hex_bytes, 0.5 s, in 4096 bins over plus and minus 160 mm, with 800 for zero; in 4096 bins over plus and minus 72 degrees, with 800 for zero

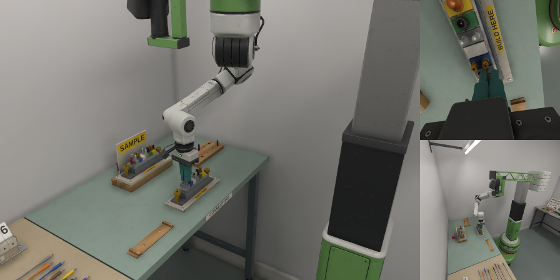R -96 713 1178, 1 100 1, 76 0 -65, 6. Base. Camera 1614, 0 43 90, 100 1 0

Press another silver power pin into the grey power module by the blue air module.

8017FE881800800800FFF800800800
